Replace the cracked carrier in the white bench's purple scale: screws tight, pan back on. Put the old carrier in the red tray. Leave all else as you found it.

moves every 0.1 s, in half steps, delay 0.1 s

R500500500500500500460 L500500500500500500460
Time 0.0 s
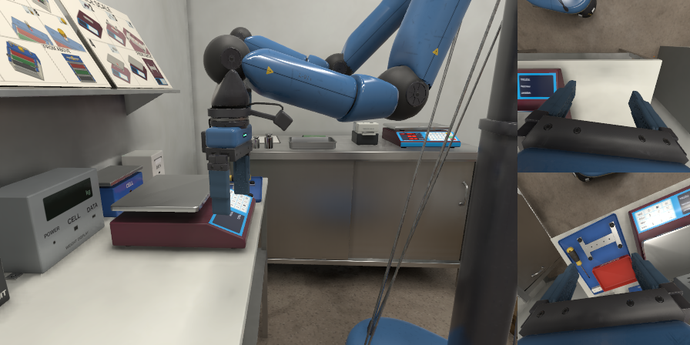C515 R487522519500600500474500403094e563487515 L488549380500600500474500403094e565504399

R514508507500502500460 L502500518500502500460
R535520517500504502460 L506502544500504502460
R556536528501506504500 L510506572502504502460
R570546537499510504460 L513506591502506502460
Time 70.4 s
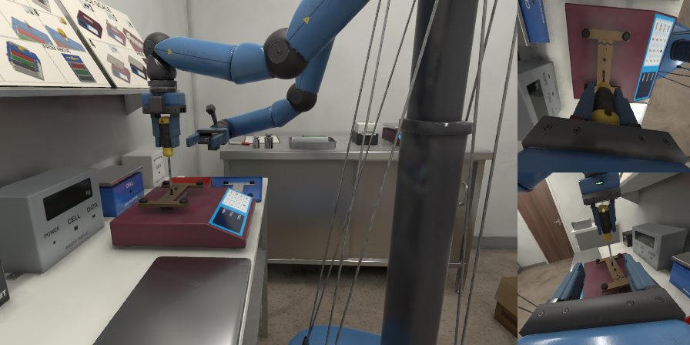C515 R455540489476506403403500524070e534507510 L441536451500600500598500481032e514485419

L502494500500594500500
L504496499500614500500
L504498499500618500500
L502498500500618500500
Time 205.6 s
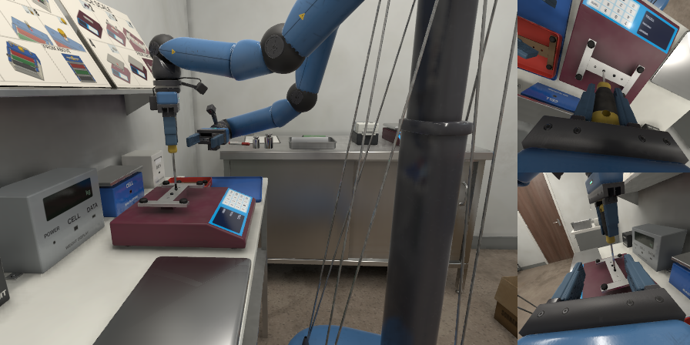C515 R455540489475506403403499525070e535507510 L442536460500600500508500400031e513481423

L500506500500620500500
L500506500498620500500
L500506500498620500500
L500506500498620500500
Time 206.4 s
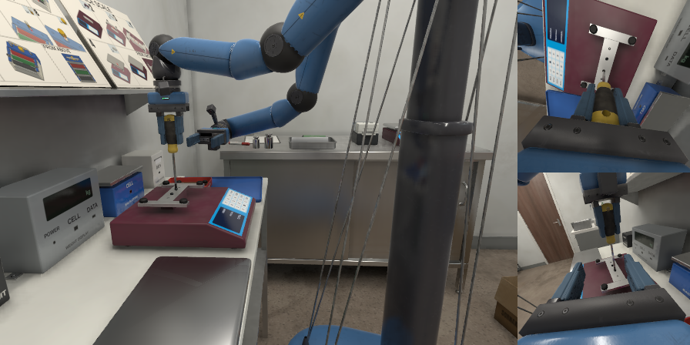C515 R455540489475505403403499525070e535507510 L442536460500600500400500507031e513481424

hold
hold
L502498500
L502492500500494502500
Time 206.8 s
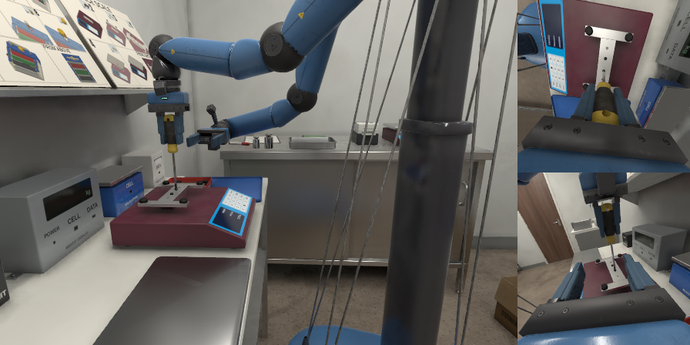C515 R455540489475506403403499525070e535507510 L442536460500600500401500512031e513481424

L500492498500452500500
L500494498500406500500
L500496500500386500500
L500498500500384500500
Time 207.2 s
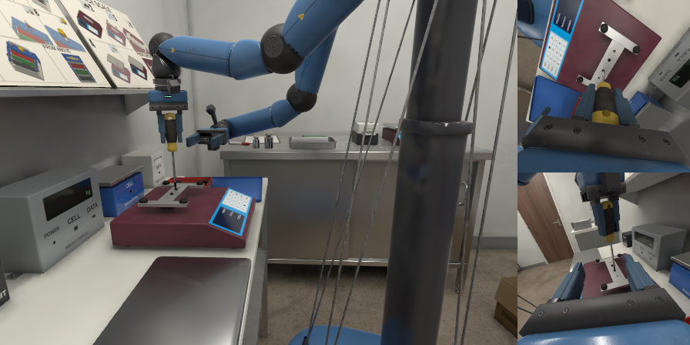C515 R455540489475506403403500525070e535507510 L442535460500600500406500465031e513481424

L498498498500384500500
L500500498500382500500
L500500498500382500500
L502500498502382500500
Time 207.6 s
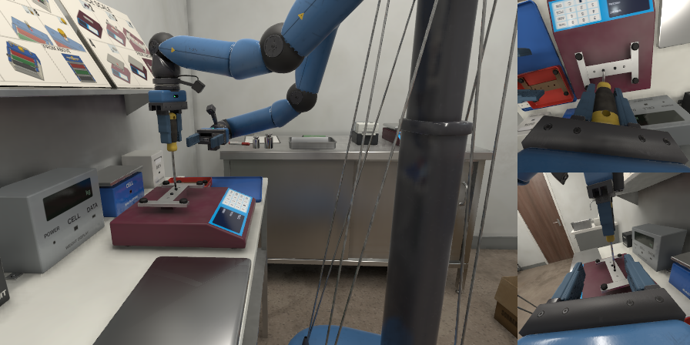C515 R455540489475506403403500525070e535507510 L442535460500600500469500405031e513481424

L502498498502382500500
L503498497500382500500
L502498500500382500500
L502500500500382500500
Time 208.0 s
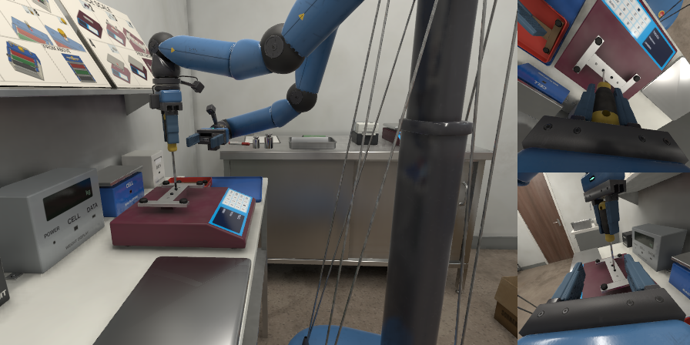C515 R455540489475506403403500525070e535507510 L442535459500600500555500416031e513481423

L502500500500382500500
L502500500500390500500
L502506500500432500500
L500512500500486500500
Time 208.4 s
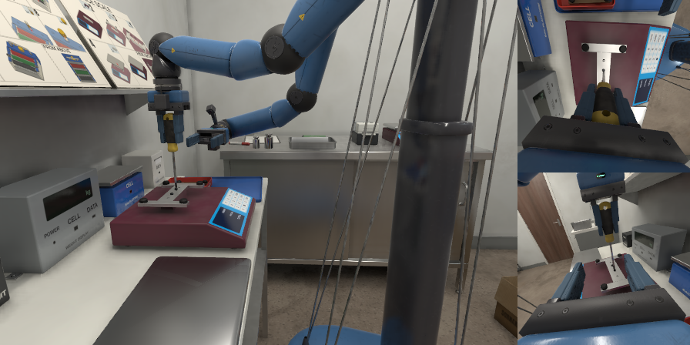C515 R455540489475506403403500525070e535507510 L442535459500600500599500484031e513482423

L500510500500546500500
L500506498500594500500
L500506498500616500500
L500506500498620500500
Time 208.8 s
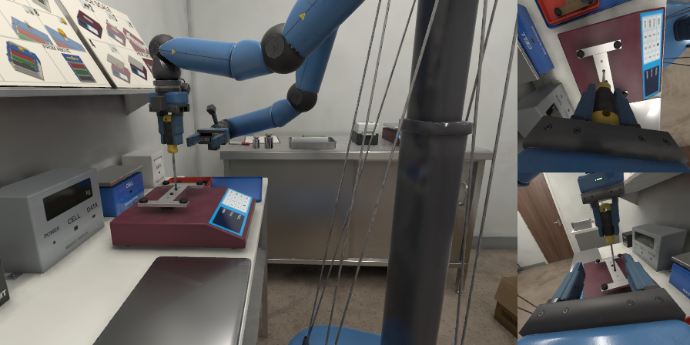C515 R455540489475506403403499525070e535507510 L442536460500600501576501435031e513482423

L500506500498620500500
L500506500498620500500
L500506500500620500500
L500506500500620500500
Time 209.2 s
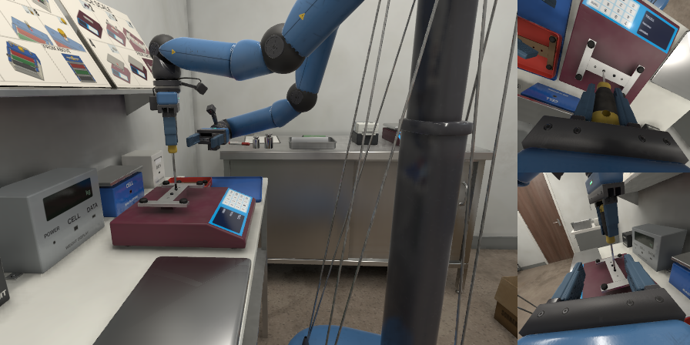C515 R455540489475505403403499525070e535507510 L442536460500600500507500400031e513481423

L500506500498620500500
L500506500498620500500
L500506500498620500500
L500506500500620500500
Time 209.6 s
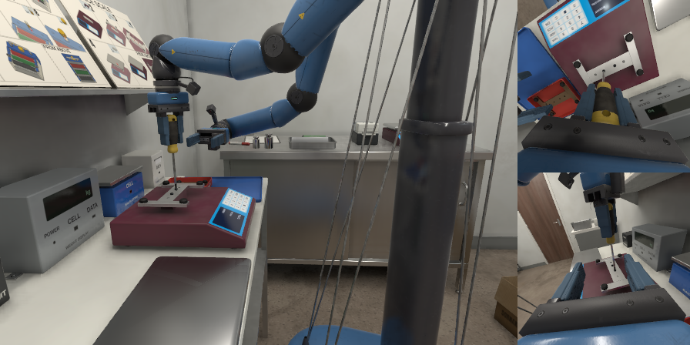C515 R455540489475506403403499525070e535507510 L442536460500600500427500432031e513481424

L502506500500620500500
L502506500500612500500
L502498500498570500500
L500492500498518500500
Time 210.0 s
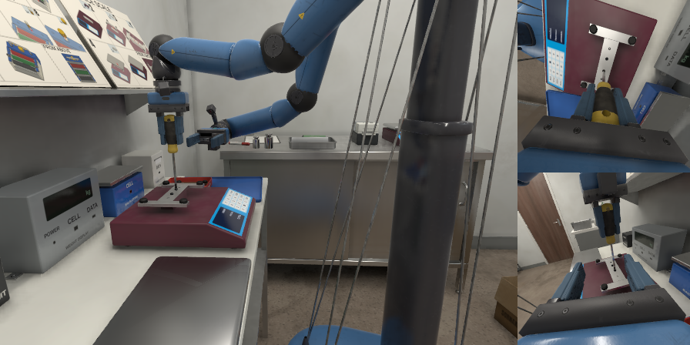C515 R455540489475506403403499525070e535507510 L442536460500600500400500508031e513481424

L500492500500456500500
L500494498500406500500
L500498498500388500500
L500498498500384500500
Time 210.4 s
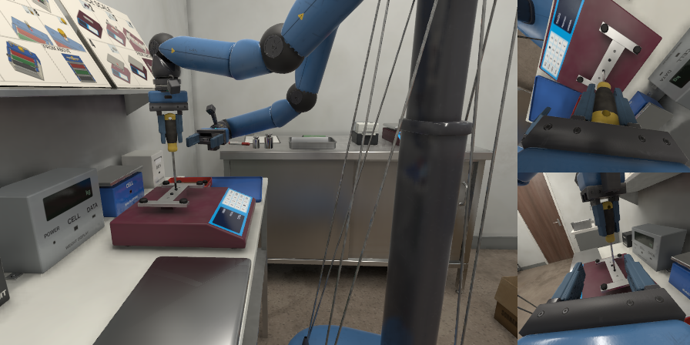C515 R455540489476506403403500525070e535507510 L442535460500600500406500465031e513481424

L500498498500382500500
L500500498500382500500
L500500498500382500500
L502498498500382500500
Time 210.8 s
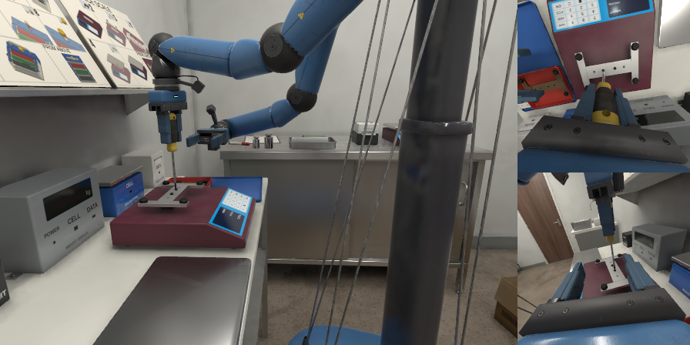C515 R455540489475506403403500525070e535507510 L442535460500600500469500405031e513481424

L502498500500382500500
L502500500500382500500
L502498500500382500500
L503498497500382502500
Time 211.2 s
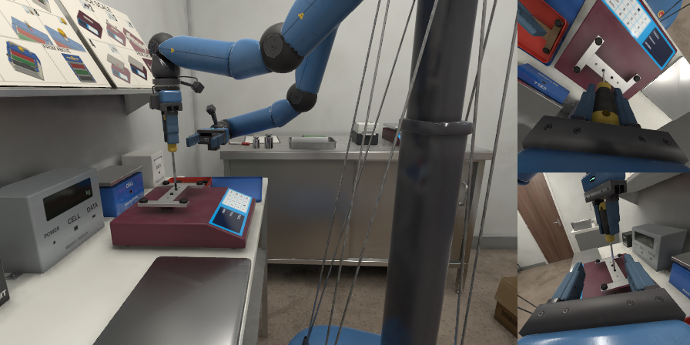C515 R455540489475506403403500525070e535507510 L442535460500600500555500416031e513481424

L502500500500382502500
L502500500500390500500
L502506500500432500500
L500512500500484500500
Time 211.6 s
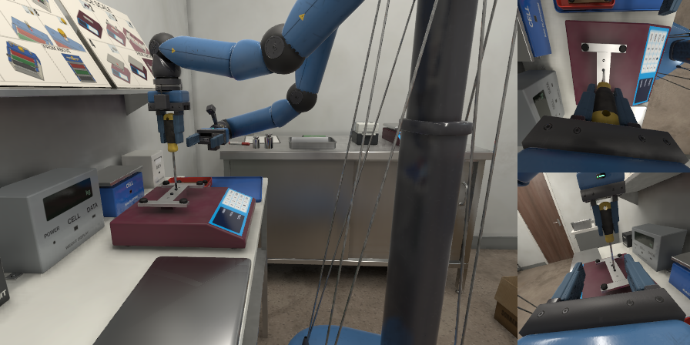C515 R455540489475506403403500525070e535507510 L442535459500600500599500484032e513482423

L500512500500546500500
L500512500502596500500
L498512500502616500500
L498512500500620500500
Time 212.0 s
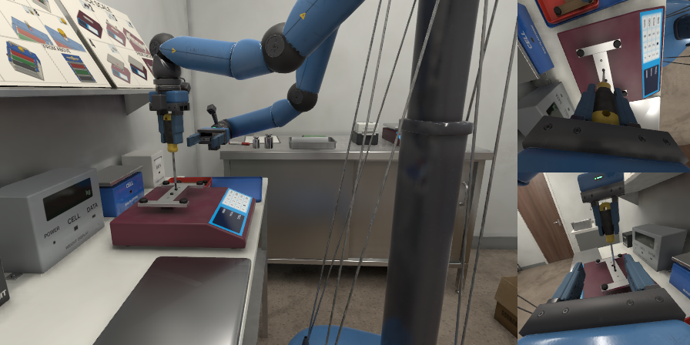C515 R455540489475506403403499525070e535507510 L442535459500600500583500444031e513481423

L500512502500620500500
L500512502500620500500
L500512502500620498500
L500512500500620498500
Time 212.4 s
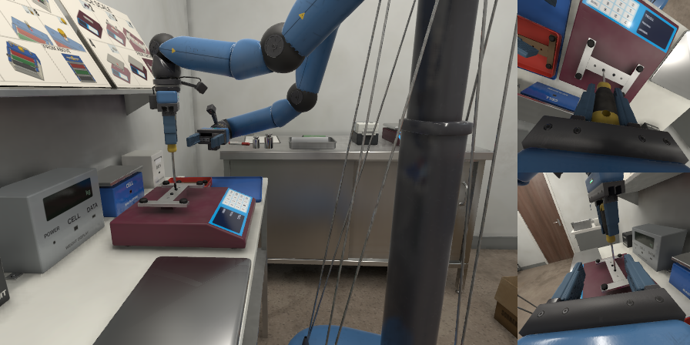C515 R455540489475506403403499525070e535507510 L441535460499600499497499400031e513481424

L502512500502622498500
L502512500500622498500
L504512501500620500500
L504512499500620500500
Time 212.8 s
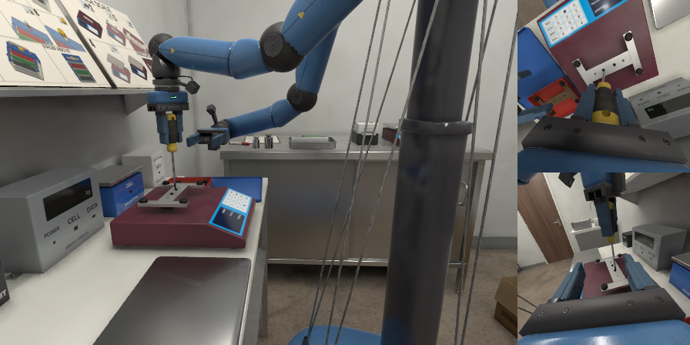C515 R455540489475506403403499525070e535507510 L441535460500600500427500432031e513481424

L504512499498620498500
L504512499498612498500
L503512497498570498500
L502512498500526500500
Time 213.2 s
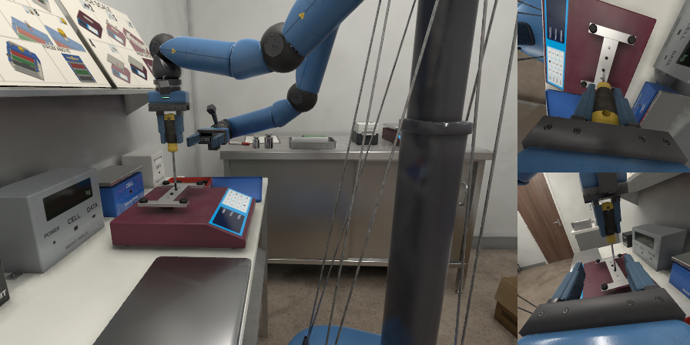C515 R455540489475505403403499525070e535507510 L442535461500600500400499507031e513481424

hold
hold
L502502498498502498500
L502494498498494498500
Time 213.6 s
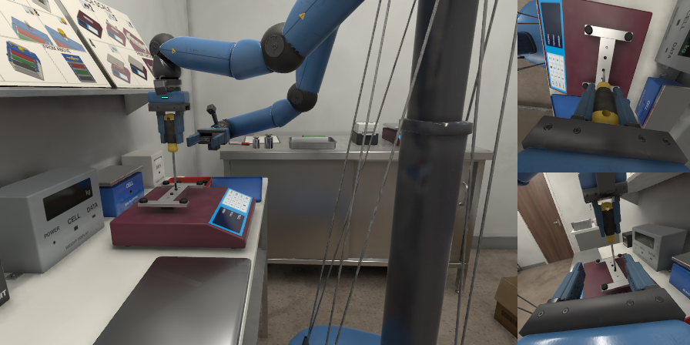C515 R455540489475506403403499525070e535507510 L442535460500600501401499512031e513481424

L498490500500452500500
L500494500500406500500
L500496498500386500500
L500498498500384500500
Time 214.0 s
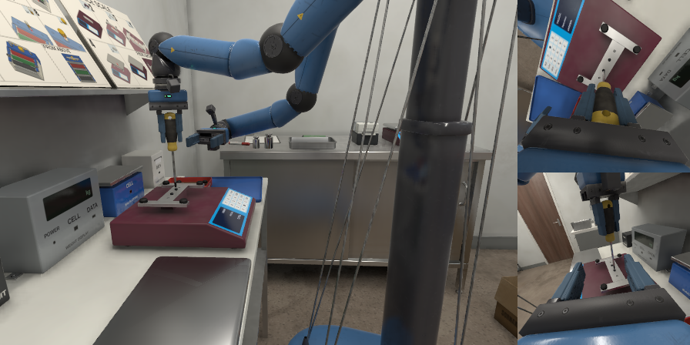C515 R455540489476506403403500525070e535507510 L442534460500600500406500465031e513481424

L500498498500382500500
L500500498500382500500
L500500498500382500500
L502500498500382500500
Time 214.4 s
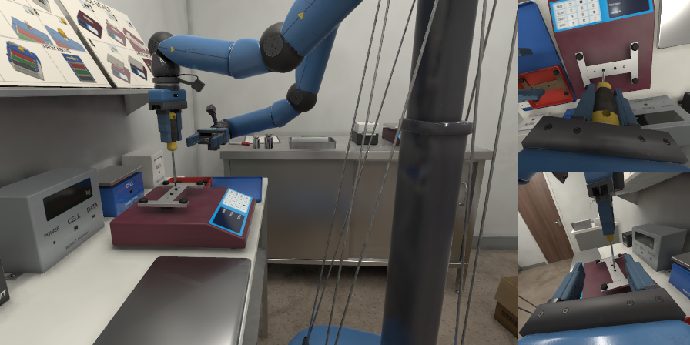C515 R455540489475506403403500525070e535507510 L442534460500600500469500405031e513481424

L502498498500382500500
L502498498500382500500
L502498500500382502500
L502500500500382502500
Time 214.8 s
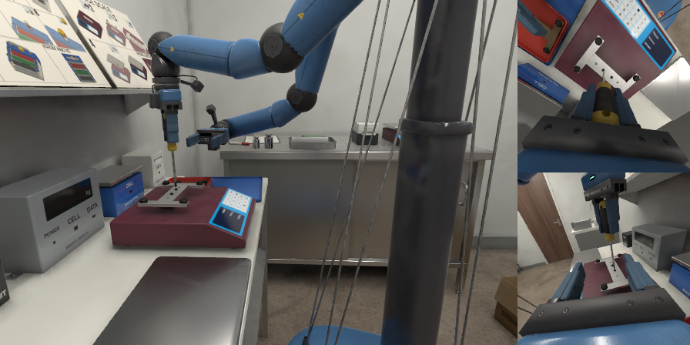C515 R455540489475506403403500525070e535507510 L442534459500600500555500417031e513481424

L502500500500384500500
L502498500500390500500
L502498500500432500500
hold
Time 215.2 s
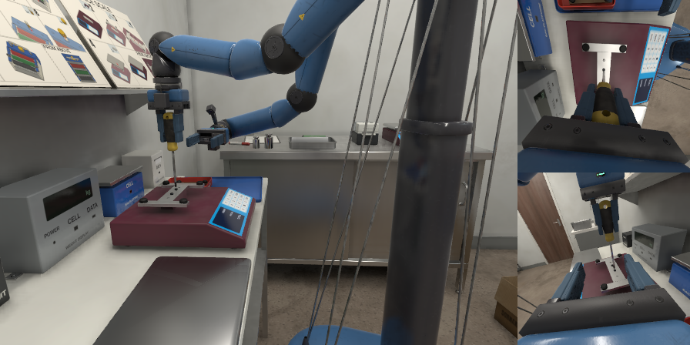C515 R455540489475506403403500525070e535507510 L442534459500600500599500484032e513482423

L502500500500496500500
hold
L500498500
hold
hold
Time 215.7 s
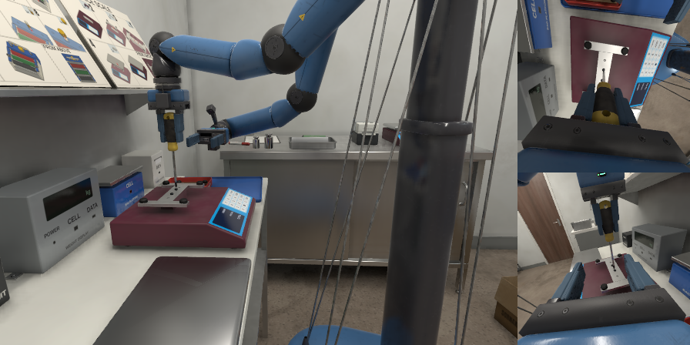C515 R455540489475506403403500525070e535507510 L442534459500600500599500488031e513482423

L500502500
L500504500
L500508502
L500512502500508500500
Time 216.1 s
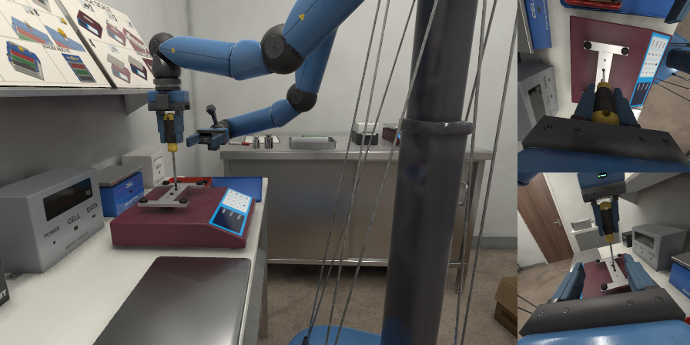C515 R455540489475506403403500525070e535507510 L442535459500600500599500488031e513482423

L500508500500550500500
L500504498500594500500
L498506498500614500500
L498506500500618500500
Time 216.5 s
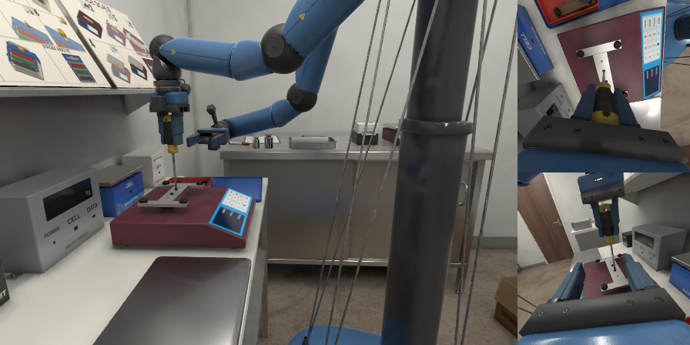C515 R455540489475506403403499525070e535507510 L442536460500600500583500444032e513482423

L500506500500620500500
L500504500500620500500
L500504500500618500500
L500506500500618500500
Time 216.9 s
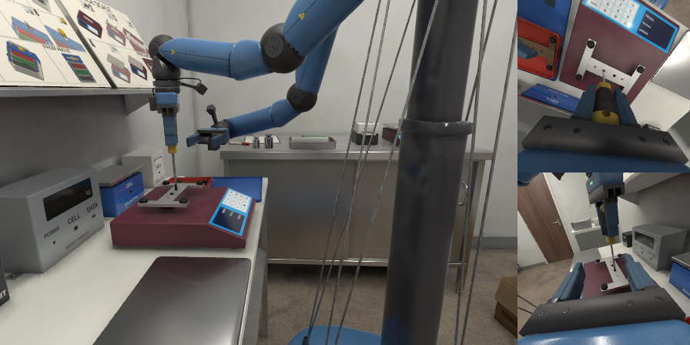C515 R455540489475506403403500525070e535507510 L442536460500600500507500400031e513481424

L500506502500618500500
L502506502500618500500
L502506502500620500500
L502506500500620500500
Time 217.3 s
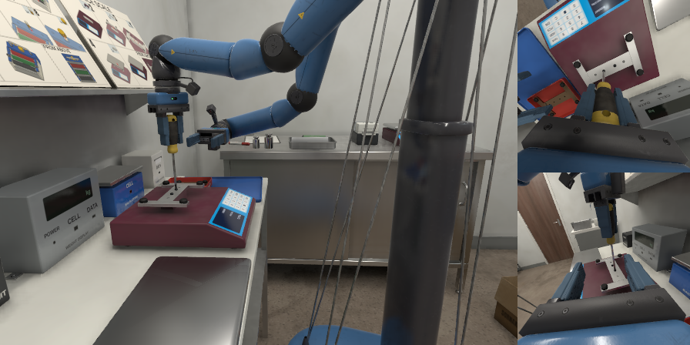C515 R455540489475506403403499525070e535507510 L442536460500600500427500432031e513481424

L502506500500618500500
L502504500500610500500
L502498500500570500500
L502492500500516500500
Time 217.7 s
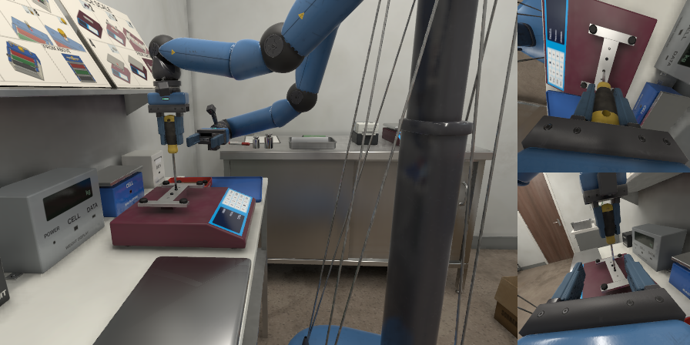C515 R455540489475506403403500525070e535507510 L442536460500600500400500508031e513481424

L500490500500454500500
L500494500500406500500
L500496500500386500500
L500498498500382500500
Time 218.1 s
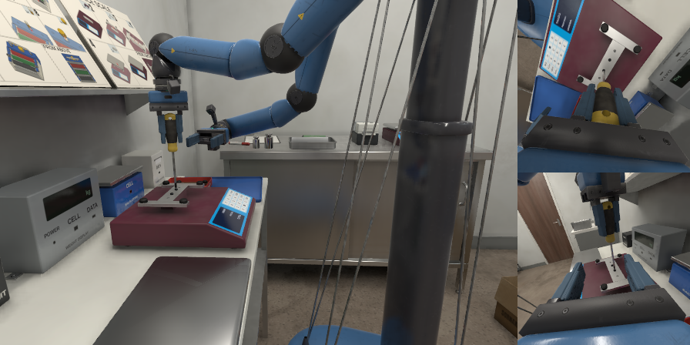C515 R455540489475506403403500525070e535507510 L442535460500600500406500465031e513481424

L500500498500382500500
L500500498500382500500
L500498498500382500500
L500498498500382500500
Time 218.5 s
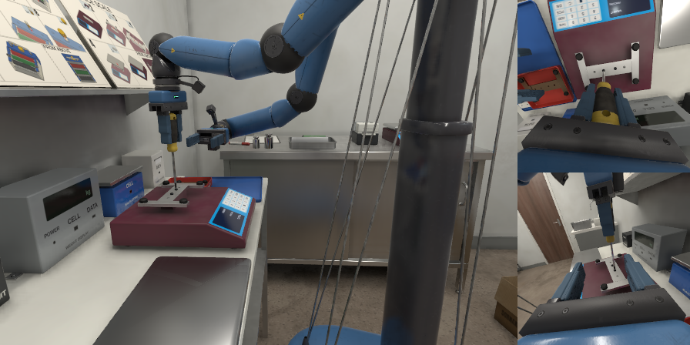C515 R455540489475506403403500525070e535507510 L442535460500600500469500405031e513481424

L502498498500382500500
L502500498500382500500
L502500500500382500500
L502498500500384500500
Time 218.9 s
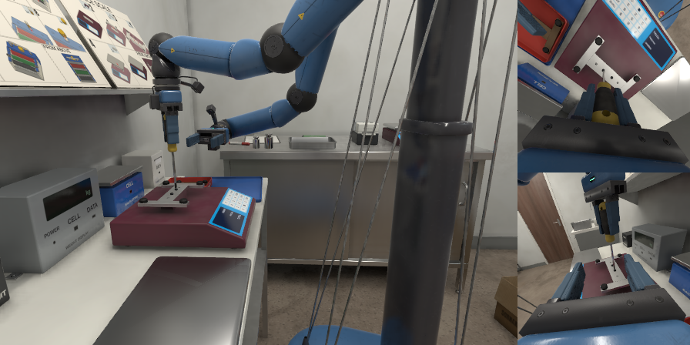C515 R455540489475506403403500525070e535507510 L442535459500600500555500417032e513481424

L502498500500384500500
L502500500500390502500
L500506500500432502500
L500512500500484500500
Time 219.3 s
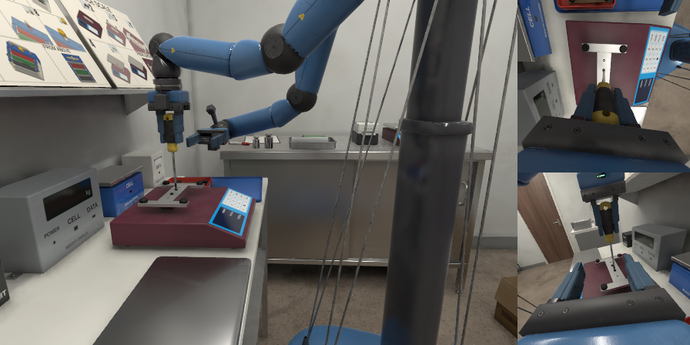C515 R455540489475506403403500525070e535507510 L442535459500600500599500484031e513482423

L500508500500546500500
L500504498500594500500
L500504500500616500500
L498506500500620500500
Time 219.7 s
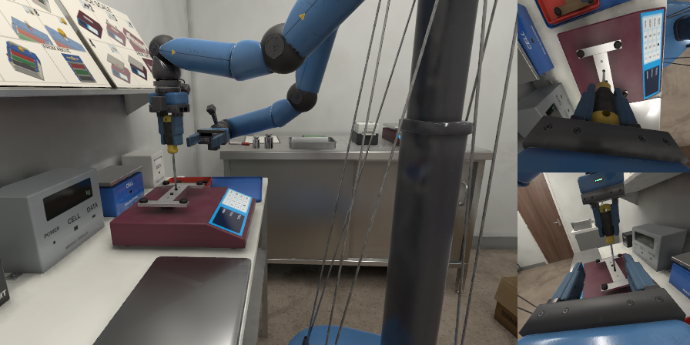C515 R455540489475506403403499525070e535507510 L442536460500600500583500444032e513482423

L500504500500620500500
L500504500500620500500
L500504500500620500500
L500506502498620500500
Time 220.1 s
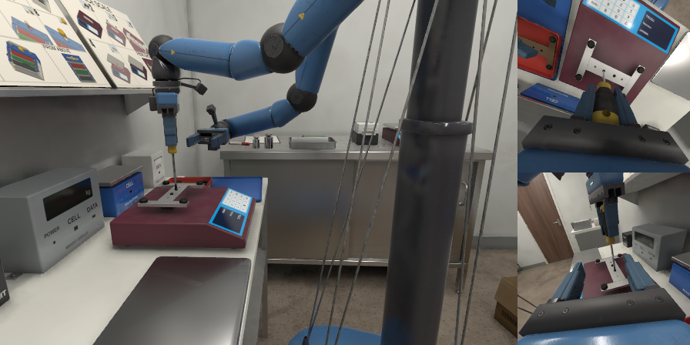C515 R455540489475506403403500525070e535507510 L442536460500600501496501400032e513481423

L500506502498620500500
L500506500500620500500
L502506500500620500500
L502506500500620500500
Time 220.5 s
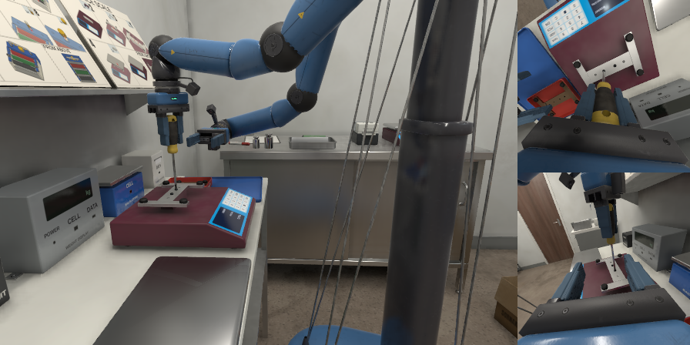C515 R455540489475505403403499525070e535507510 L442536460500600500427500432031e513481424

L502506500500620500500
L502506500500612500500
L502506500500570502500
L502504500500526502500
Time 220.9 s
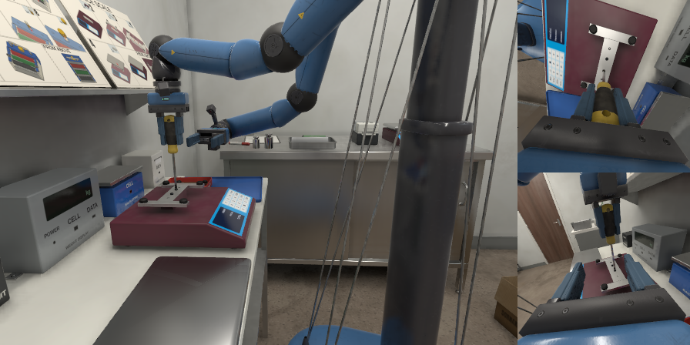C515 R455540489475506403403499525070e535507510 L442536460500600500400500508031e513481424

hold
hold
L500498500
L500492500500492500500
L498490500500450500500
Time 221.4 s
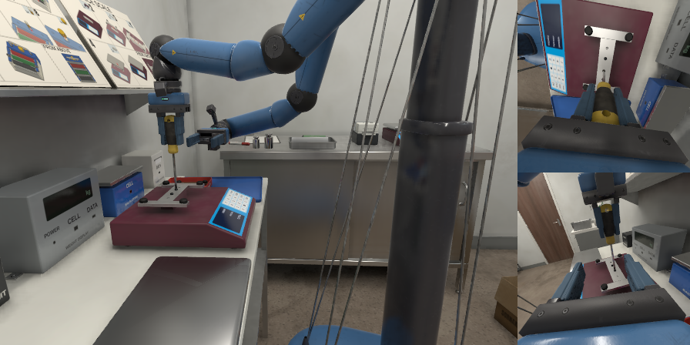C515 R455540489475506403403500525070e535507510 L442536460500600501401500513031e513482424

L498494500500406500500
L500498500500386498500
L502498498500384498500
L500498498500384500500
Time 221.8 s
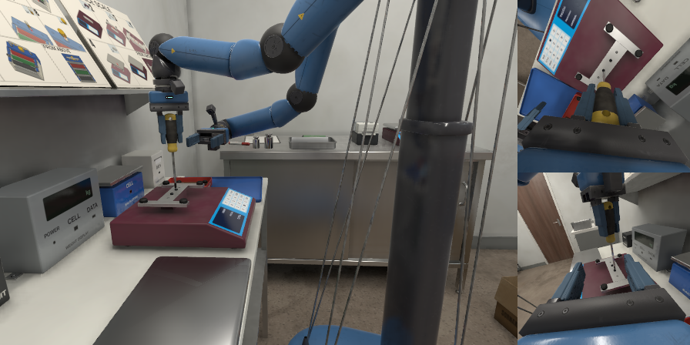C515 R455540489475506403403500525070e535507510 L442535460500600500411500455031e513481424

L500500498500382500500
L500500498500382500500
L502500498500382500500
L502498498500382500500
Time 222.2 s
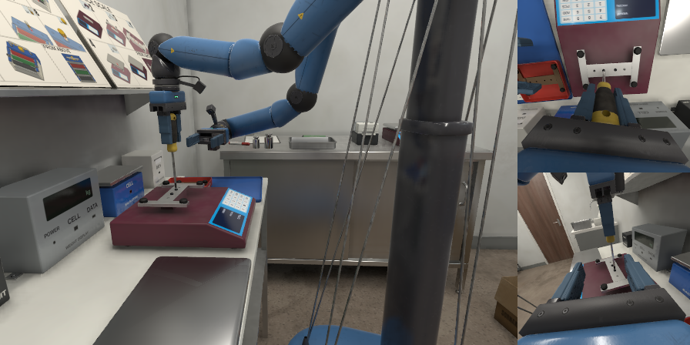C515 R455540489475506403403500525070e535507510 L442535460500600500480500402032e513481424

L502498498500382500500
L502498500500382500500
L502500500500382500500
L502500500500382500500
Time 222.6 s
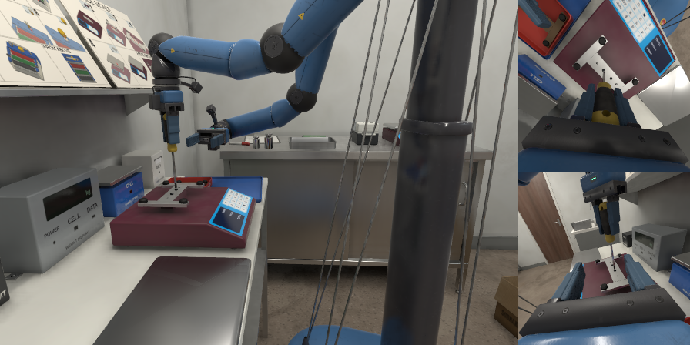C515 R455540489475506403403500525070e535507510 L442535459500600500564500423032e513481424

L502500500500390500500
L500506500500432502500
L500512500500484502500
L500508500500546500500
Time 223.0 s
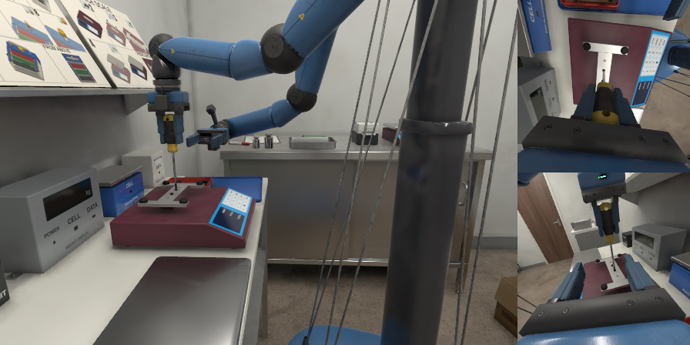C515 R455540489475506403403500525070e535507510 L442536459500600500599500486032e513482423

L500506500500596500500
L500506500500616500500
L498506500500620500500
L498506500500620500500
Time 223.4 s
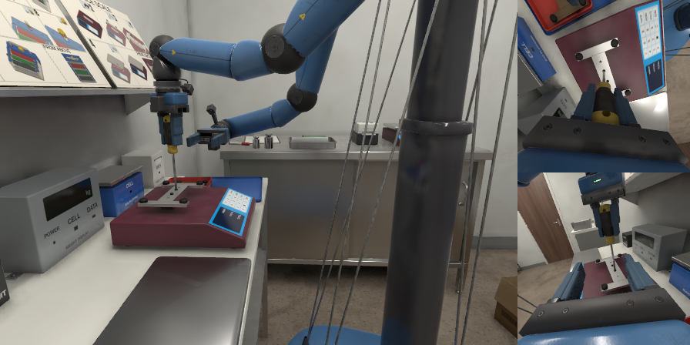C515 R455540489475506403403499525070e535507510 L442536460499600500576501435032e513482423

L500506500500620500500
L500506500500620500500
L500506500498618500500
L500506500498620500500
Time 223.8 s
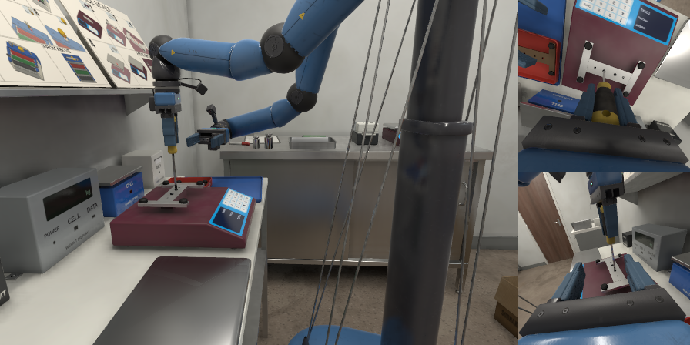C515 R455540489475506403403499525070e535507510 L442536460500600501496501400032e513481423

L500506500498620500500
L502506500500620500500
L502506500500620500500
L502506500500620500500
